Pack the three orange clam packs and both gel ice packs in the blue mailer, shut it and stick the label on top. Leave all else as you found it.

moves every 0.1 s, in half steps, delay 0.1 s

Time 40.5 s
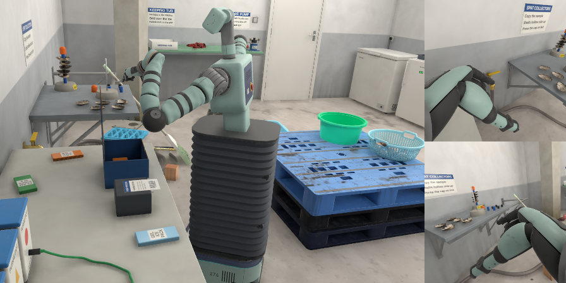C521 R496644813417545468454474585061t513489603i513589604m505537563e547565830 L417598682493571570599500510054t513506604i512415605m505463562e452615597

hold
hold
hold
L495496498500494500500t500504499i500497499
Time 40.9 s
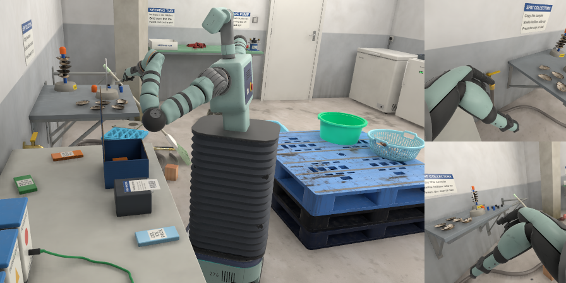C521 R496645813417545468454474585061t513489603i513589604m505537563e547565830 L417598682493571570599500510054t513506604i512415605m505463562e452615597

L482496496502486501500t500505499i500496499
L451500496504478502500
L422508494505474502500e487524529
L406516491507474503500e489538539
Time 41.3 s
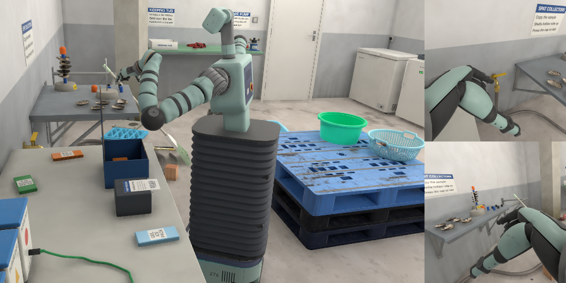C521 R496645813417545468454474585061t513489603i513589604m505537563e547565830 L406598681482569570597500524061t513511603i512411604m505463562e449616600

L401522491507476503500e490538542
L400526493505476502500
L401526491505476502500
L401528491505476502500
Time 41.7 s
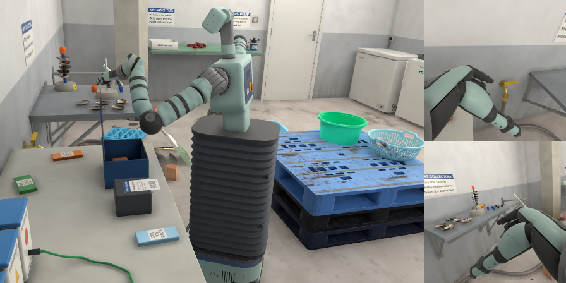C521 R495645813417545468454474585061t513489603i513589604m505537563e547565830 L383604680470566569591499541061t513511603i512411604m505463562e447623609

L400530493505474502500
L400536493505472502500
L403538492505472502500
L406540491504468500500
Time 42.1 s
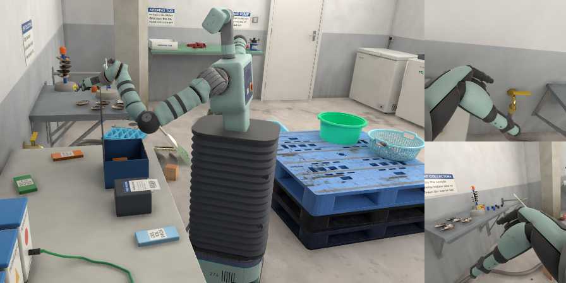C521 R496645813417545468454474585061t513489603i513589604m505537563e547565830 L360612679456563565582497558061t513511603i512411604m505463562e443625619

L410542491503466497500
L420546488502464496500
L432546485502462496500
L448546479499462497500
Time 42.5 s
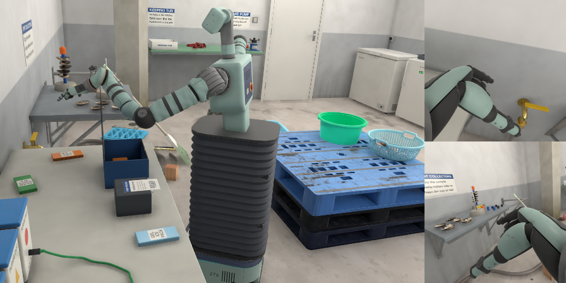C521 R495645813417545468454474585061t513489603i513589604m505537563e547565830 L342623676443563553564493577061t513511603i512411604m505463562e438623631

L462546472497462497500
L479544464498462495500e491492535
L492544455498462495500e496498524
L507544444498462495500e502510514
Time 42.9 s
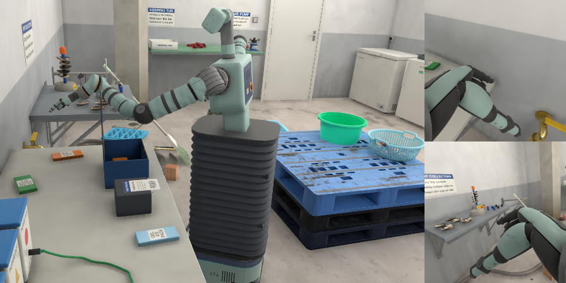C521 R496645813417545468454474585061t513489603i513589604m505537563e547565830 L335633668433567534540493592061t513511603i512411604m505463562e436622638

L520546435496462494500e511520505
L533544425495462496500e518528495
L543544418495464496500e527540492
L550542417495466496500e536552503
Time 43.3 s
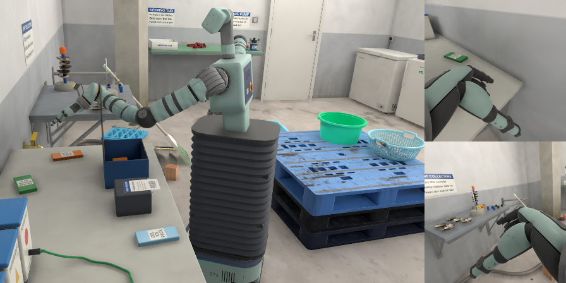C521 R496645813417545468454474585061t513489603i513589604m505537563e547565830 L342643652429570513513495599061t513511603i512411604m505463562e441629637

L552540418495468498500e540556513
L554542419495468498500e540552513
L555544421495466498500e538544517
L550546432495468498500e533534524
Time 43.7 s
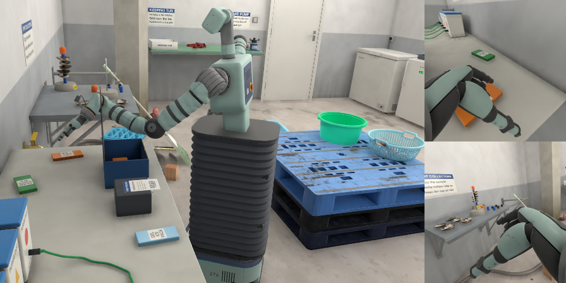C521 R496645813417545468454474585061t513489603i513589604m505537563e547565830 L351652636430571496492498600061t513511603i512411604m505463562e448638639

L541544446496472498500e523524528
L526534466496478498500e511512525
L511522485498486499500e500502520
L504510495
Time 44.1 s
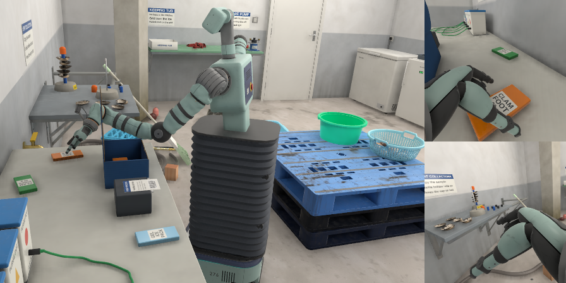C521 R496645813417545468454474585061t513489603i513589604m505537563e547565830 L358661626433572481472500596061t513511603i512411604m505463562e453644644

L503502499500498500500
hold
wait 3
L502498496
L500498496
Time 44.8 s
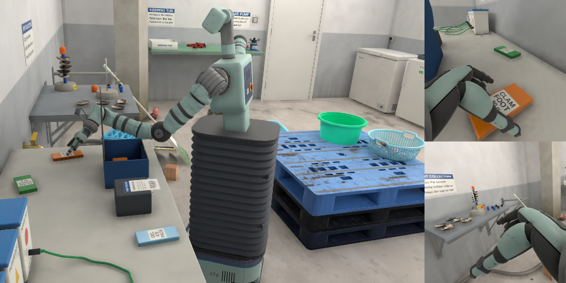C521 R496645813417545468454474585061t513489603i513589604m505537563e547565830 L359662626433572480472500596061t513511603i512411604m505463562e453644645

hold
hold
hold
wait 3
L499514497t500496501i500504501
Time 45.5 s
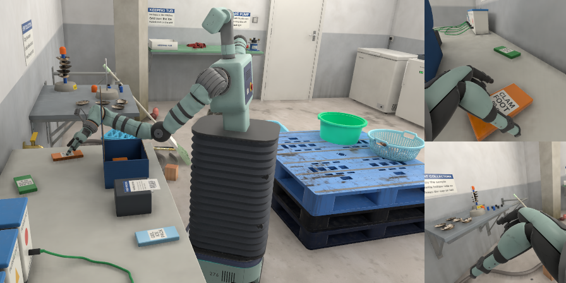C521 R496645813417545468454474585061t513489603i513589604m505537563e547565830 L358662625433572480472500596061t513511603i512411604m505463562e453644645

L498530495t500489501i500511501
L498526495t500484501i500515501
L499514497t500487500i500513500
Lt500488500i500512500
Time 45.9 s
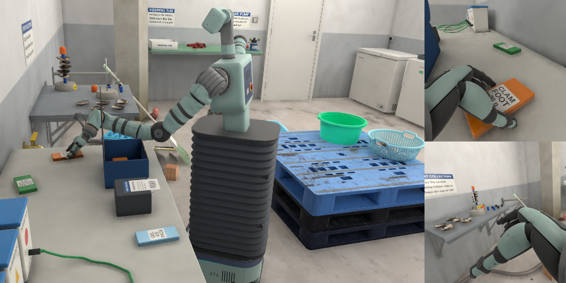C521 R496645813417545468454474585061t513489603i513589604m505537563e547565830 L358667625433572480472501596042t513498605i512424605m505463562e453644644

L503500499t500499500i500502500
Lt500495501i501506501m500500499
Lt500489500i501511500m500500497
Lt500487500i501512500
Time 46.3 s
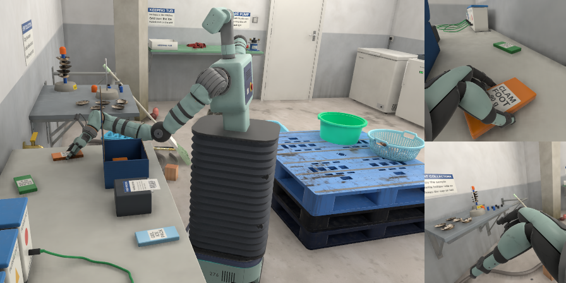C521 R496645813417545468454474585061t513489603i513589604m505537563e547565830 L358667625433572480472500596038t513496605i513427605m505463562e453644644

Lt500486499i501514499m500500497
Lt500486499m500500497
L501496498
L501482498m500500497
L501464498500498500500
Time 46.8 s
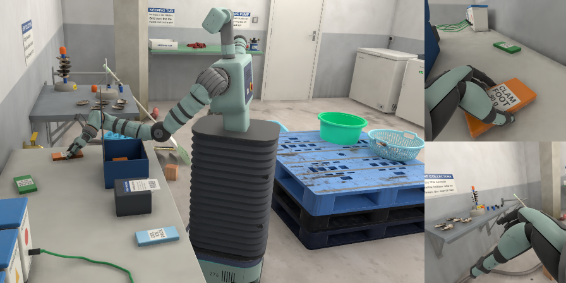C521 R496645813417545468454474585061t513489603i513589604m505537563e547565830 L358667625433572480472500596036t513494605i513428605m505463557e453644644

L503448499
L503442499t501486499m500500498
L503452499
L501466498
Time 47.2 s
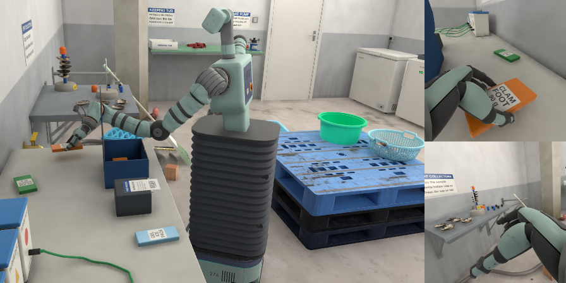C521 R496645813417545468454474585061t513489603i513589604m505537563e547565830 L358656625433572480471500596036t512494604i513428605m505463554e452643646

L502482496500500500500t502486500m500499498
hold
hold
L501496498
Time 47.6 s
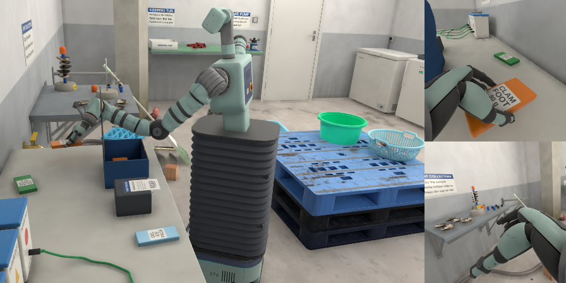C521 R496645813417545468454474585061t513489603i513589604m505537563e547565830 L358654625434572480471500596037t513494605i513428605m505462552e451642646

hold
L504488502500506500500
L506480505500514500500
L511478514498522499500e518516479
L518482523496530498500
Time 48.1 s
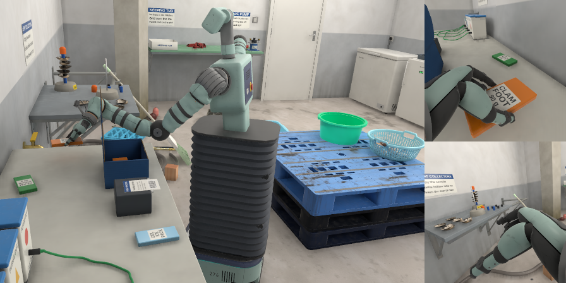C521 R495645813417545468454474585061t513489603i513589604m505537563e547565830 L358651626432572484478501598037t513494605i513428605m505462552e454644644

L525490533496534500500
L530496540497534501500
L535500544497536501500
L539502546497536501500e545528472
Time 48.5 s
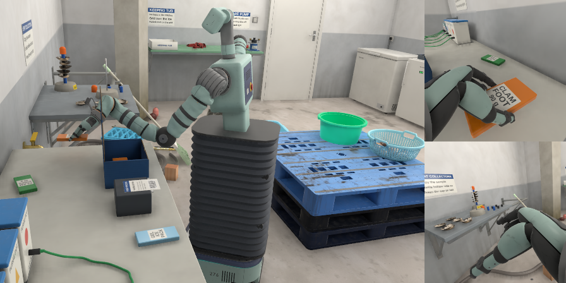C521 R496645813417545468454474585061t513489603i513589604m505537563e547565830 L364650635430572500503504600037t513494605i513428605m505462552e463651640

L541502545497536501500e545524468
L544500544497536501500e544520469
L548494541497536501500
L551490538497536501500
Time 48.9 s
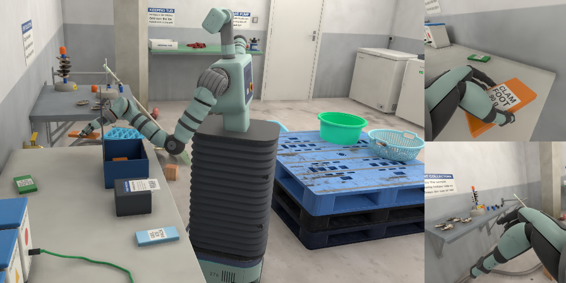C521 R496645813417545468454474585061t513489603i513589604m505537563e547565830 L373650646432571517530507595037t513494605i513428605m505462552e473656633

L553484532497536501500
L557478525497536501500e538506458
L559474515497536501500e536500448
L560470503496536498500e535496446
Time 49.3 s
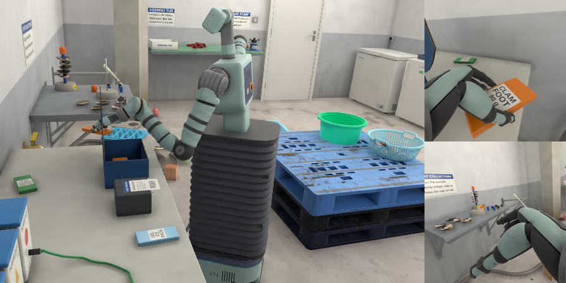C521 R496645813417545468454474585061t513489603i513589604m505537563e547565830 L386647653438571533555509583037t513494605i513428605m505462552e482658624

L562466484495536496500e537490437
L563464467495534496500e540482426
L561464446495534496500e544470410
L557466427494532493500e552454398
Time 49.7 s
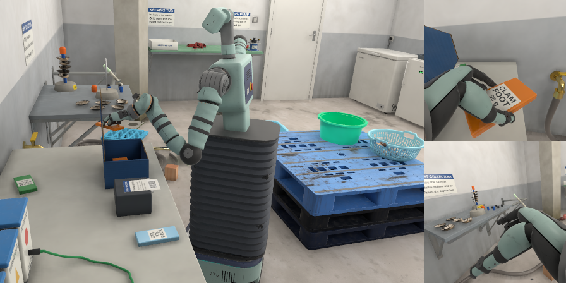C521 R496645813417545468454474585061t513489603i513589604m505537563e547565830 L400640649450574545575511565037t513494605i513428605m505462552e491654608

L550470413493528490500e557444401
L545472404495524491500
L539476402494522493500
L533480401492520492500
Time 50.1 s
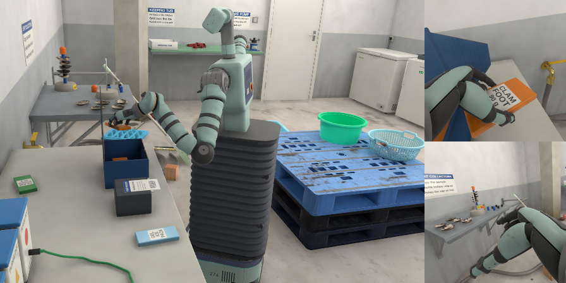C521 R496645813417545468454474585061t513489603i513589604m505537563e547565830 L410635633464578550587509549037t513494605i513428605m505462552e501644592

L529484399492520492500e552450457
L528488398494520493500e543460471
L526492398494520493500t502486499i500514499e535464476
L525498399493520490500e522468479
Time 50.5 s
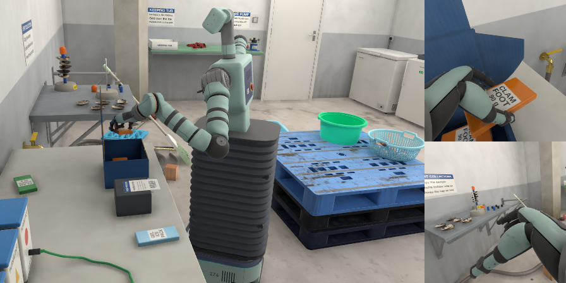C521 R496645813417545468454474585061t513489603i513589604m505537563e547565830 L417632608478583551594505532037t513494605i513428605m505462552e514631581

L523510405493522490500
L517522418492524492500
L511540450495518496500
L504558482496508498500
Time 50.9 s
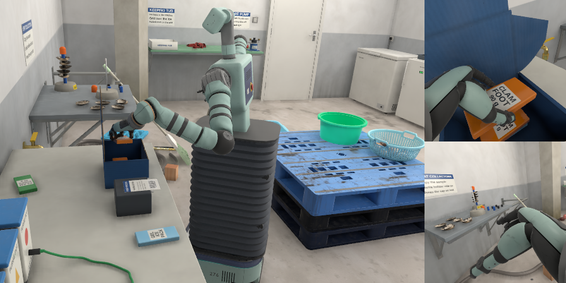C521 R496644813417545468454474585061t513489603i513589604m505537563e547565830 L422636589491586550599501516037t514494605i512428605m505462552e516628579

L501564498498504499500e499540526
L501560503e500540529
L501546503e501528522
L502532501
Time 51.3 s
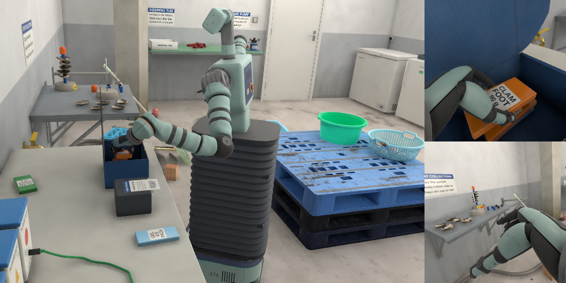C521 R496645813417545468454474585061t513489603i513589604m505537563e547565830 L422650588493586550599500513037t514494605i512428605m505462552e516636584

L503526499
L503520499t499486499
L502508501
hold
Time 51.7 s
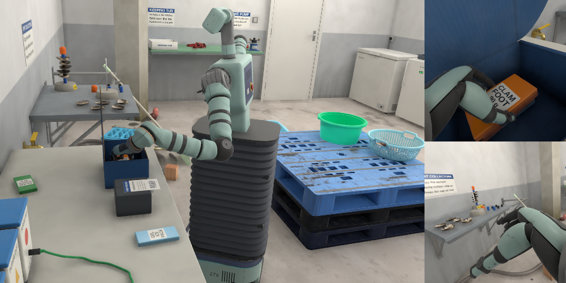C521 R496645813417545468454474585061t513489603i513589604m505537563e547565830 L422656588493586550599500513037t514494605i512428605m505462552e516638586

L500498500
hold
Lt500490500i501511500
L502498501498500499500t500496500i500504500
L500496500496500498500t500501500i500499500
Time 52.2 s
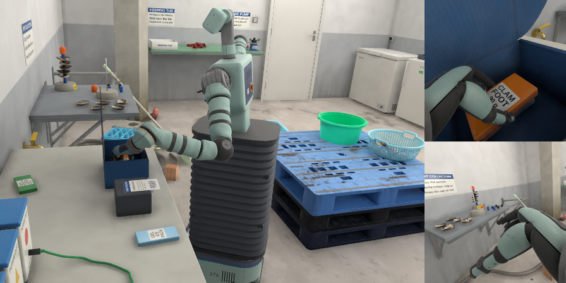C521 R496645813417545468454474585061t513489603i513589604m505537563e547565830 L422656588493586550599500513037t514495605i512428605m505462552e516638586

L500496500498500499500t500501500i500499500
L502494501502500501500t500502500i500498500
L502484501t500502500i500498500
L502470501t500505500i500494500m500500502
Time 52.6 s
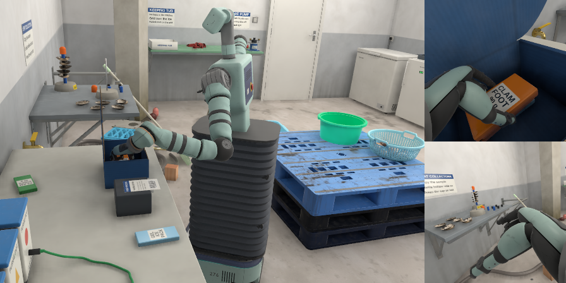C521 R496645813417545468454474585061t513489603i513589604m505537563e547565830 L422655588493587549599500513041t513497605i512425605m505462552e516637585

L506452501t500509500i501490500m500501505
L508436501e503470477
L508422508503500499500m500500505e501464474
L506416520506500501500m500500505
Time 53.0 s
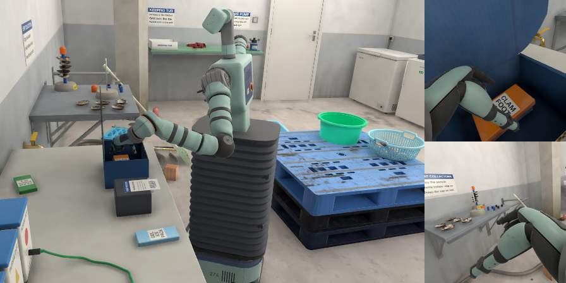C521 R496645813417545468454474585061t513489603i513589604m505537563e547565830 L423644588493587550599500513054t513506605i513415605m505463557e517633582

L502424545508500501500t499500500
L496436568512500503500m500501503
L494448583514500504500
L491458588516502503500m500500501e479498497
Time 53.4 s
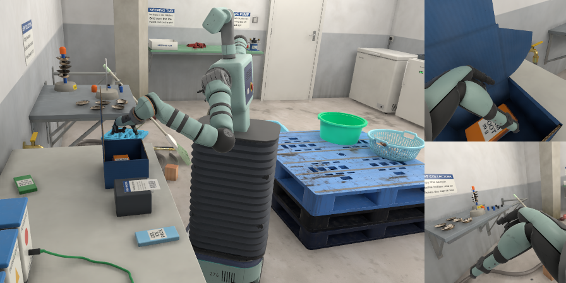C521 R496645813417545468454474585061t513489603i513589604m505537563e547565830 L422628603492582556599501514054t513506605i513415605m505464562e515624576

L490462592516504503500e470502498
L488462591516504503500e467498496
L487464588514502502500e461492494
L489464585514504502500e456488496
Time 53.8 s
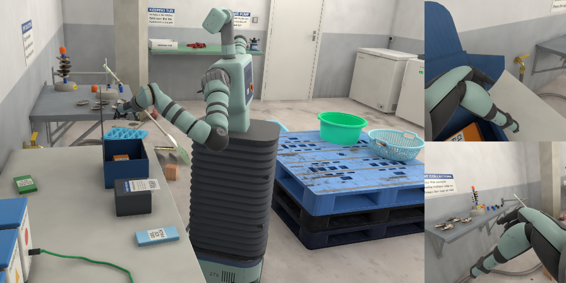C521 R496645813417545468454474585061t513489603i513589604m505537563e547565830 L420620623492576565599501512054t512506605i513415605m505463562e508623575

L492470567513504501500e461492498
L493478545511502500500
L497488523
hold
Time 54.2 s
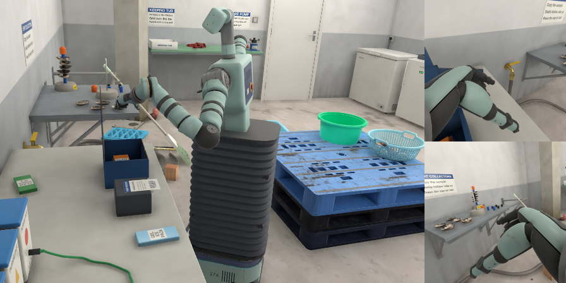C521 R496645813417545468454474585061t513489603i513589604m505537563e547565830 L418615634493571570599500510054t512506605i513415605m505463562e501621575

hold
hold
B500501503
B499505513
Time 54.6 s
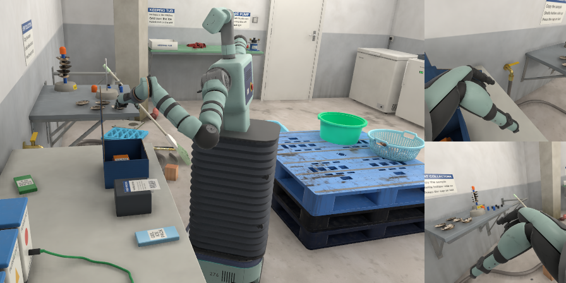C521 R495645813417545468453474584061t513489603i513589604m505537563e547565830 L418615634493571570599500510054t512506605i513415605m505463562e502622575

B497511528
B495517542
B493521553
B492524562
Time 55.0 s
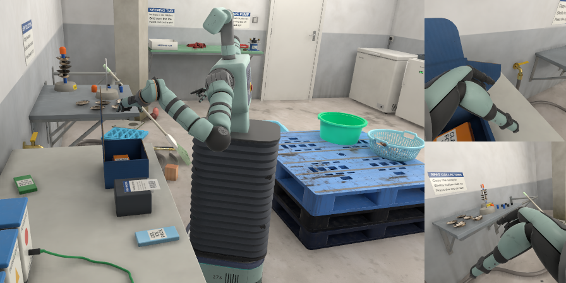C521 R482645800421545458444474578061t513489603i513589604m505537563e531565824 L427615614484571569598500522054t512506605i513415605m505463562e517622565

B491526569
B490528571
B490528571
B491526567
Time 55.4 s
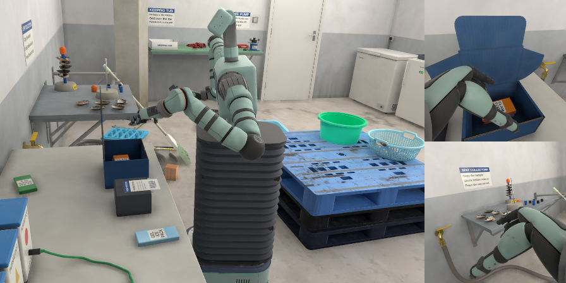C521 R465645778430545444430474566061t513489603i513589604m505537563e512565812 L446615584472571565592500540054t512506605i513415605m505463562e540622554

B492523561
B494519551
B496515539
B497510525
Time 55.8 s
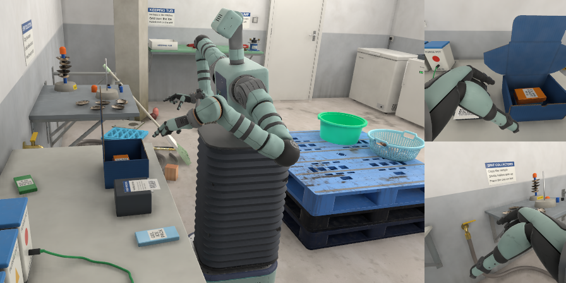C521 R453644752442545432419474552061t513489603i513589604m505537563e490565792 L470615558460570559583500556054t512506605i513415605m505463562e571622546

B498505511
hold
hold
hold
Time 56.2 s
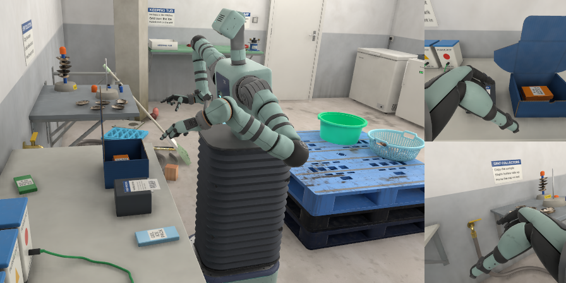C521 R452645750443545431418474551061t513489603i513589604m505537563e488565790 L473615556459571558582500558054t512506605i513415605m505463562e575622546

hold
hold
hold
hold
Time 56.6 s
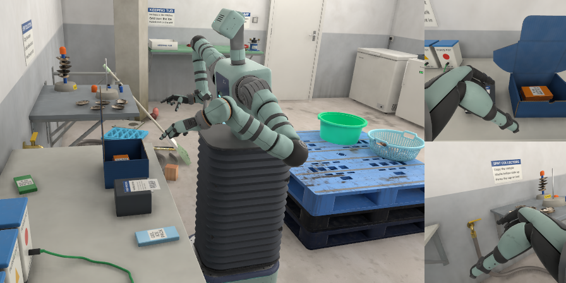C521 R452645750443545431418474551061t513489603i513589604m505537563e488565790 L473615556459571558582500558054t512506605i513415605m505463562e575622546

hold
L501494494500494500500t500505499i500496499
L501492483500486500500
L501496459500476500500
L496502435498468499500
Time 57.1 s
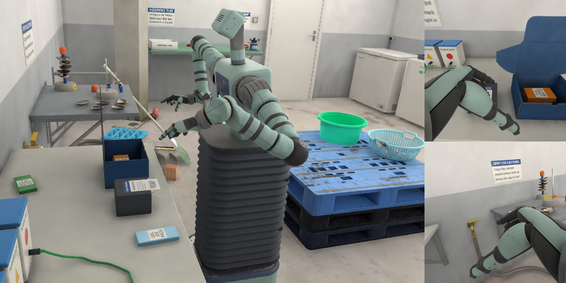C521 R452645750443545431418474551061t513489603i513589604m505537563e488565790 L473615554456571556579500562058t512509604i513413605m505463562e575621546

L494510416498466499500
L493518407498466499500e490514502
L495522408498464499500e485522504
L495526412498462499500
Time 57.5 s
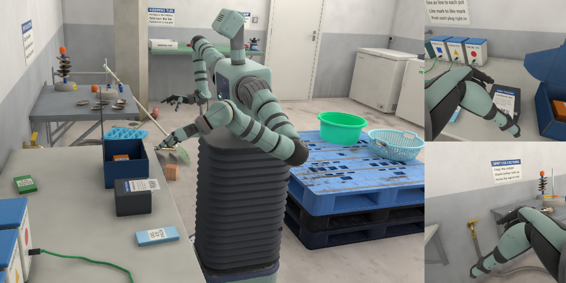C521 R452645750443545431418474551061t513489603i513589604m505537563e488565790 L471618534443571541558500581060t512511603i513413604m505463562e573623546

L496528420497462501500
L499530429497464501500
L499534438498464499500
L501536444498462499500
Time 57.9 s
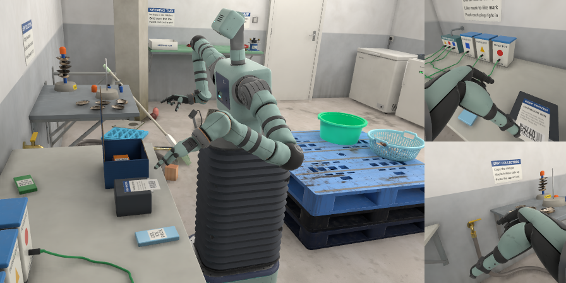C521 R452645750443545431418474551061t513489603i513589604m505537563e488565790 L469625516434571524534500594060t512511603i513413604m505463562e570627547

L501542448498462499500
L502548451498464499500
L502554451500464500500
L504560451500462500500
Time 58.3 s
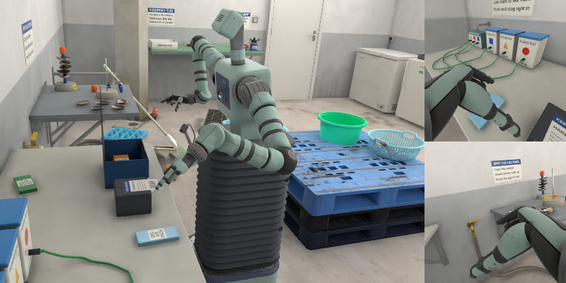C521 R452645750443545431418474551061t513489603i513589604m505537563e488565790 L469635504431572505508500600060t512511603i513413604m505463562e565634550

L505566450500462500500
L504570451500464500500
L502572461500466500500
L500568470498470499500
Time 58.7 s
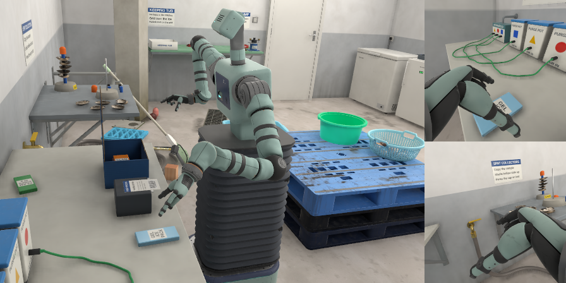C521 R452645750443545431418474551061t513489603i513589604m505537563e488565790 L469651492432572487481499598060t512511603i513413604m505463562e557643556

L501552483498476499500
L501532494500484500500
L501516498
hold
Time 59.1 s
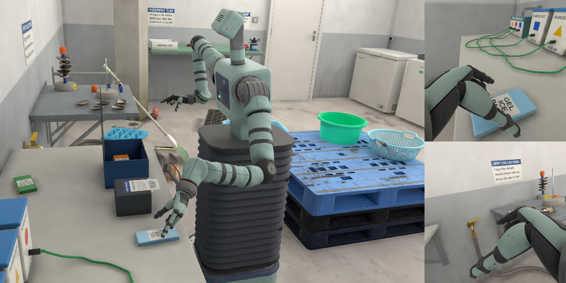C521 R452645750443545431418474551061t513489603i513589604m505537563e488565790 L469660489434572477466500594060t512511603i513413604m505463562e552646559

hold
hold
hold
L497516501t500495502i500503501
L494532499t500490501i500508501
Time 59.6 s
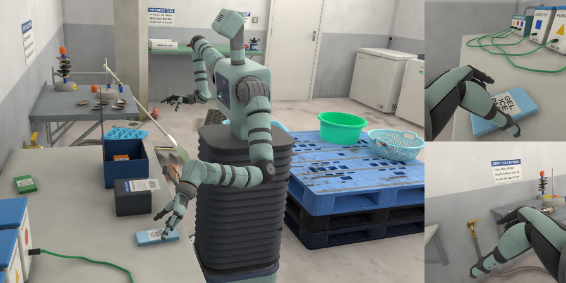C521 R452645750443545431418474551061t513489603i513589604m505537563e488565790 L469662489435572476466500594060t512511603i513413604m505463562e552647560

L495528498t500487501i500512501
L498516499t500488500i500511500e500498500
L500506500t500489500i500510500
Lt500499500i500500499
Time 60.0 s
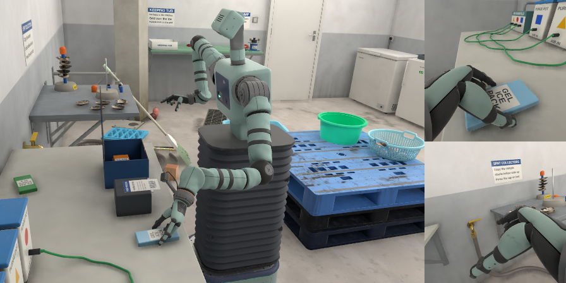C521 R452645750443545431418474551061t513489603i513589604m505537563e488565790 L468668488435572476466500594040t513497605i513426606m505463562e551647560

Lt500495500i500504500m500500499
Lt500491500i500509500m500500497
Lt500486499i501514500
Lm500500497
Lt500485499i501513499m500500497
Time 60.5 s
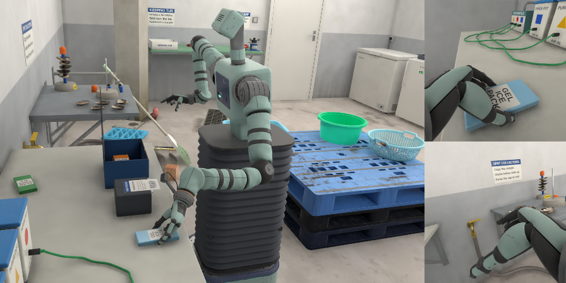C521 R452645750443545431418474551061t513489603i513589604m505537563e488565790 L468668488435572477466500594036t513494605i513428606m505463560e551647560

L502496501
L502482501m500500497
L502464501
L502448501
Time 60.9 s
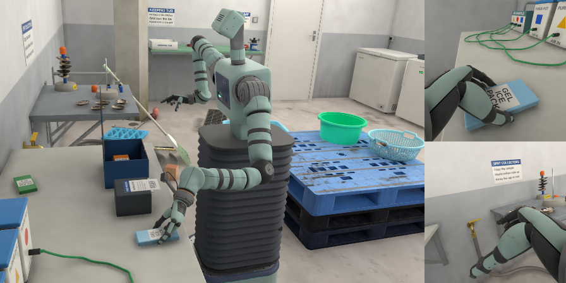C521 R452645750443545431418474551061t513489603i513589604m505537563e488565790 L468665488435572477466500594035t512494605i513428605m505463556e551647559

L502440501m500500498
L502450501
L502466501e500492489
Lt502486499m500499498
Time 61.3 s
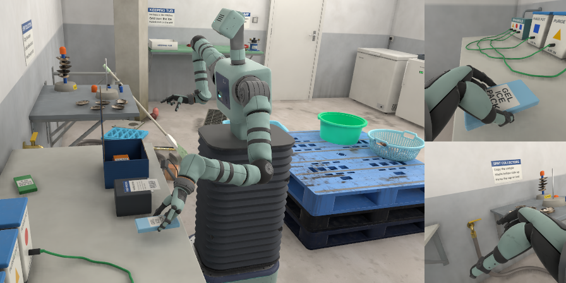C521 R452645750443545431418474551061t513489603i513589604m505537563e488565790 L468655489435572477466500594035t512494605i513428605m505463554e550645557

hold
L502496501
hold
R500498500t500503501i500498501 L502494501
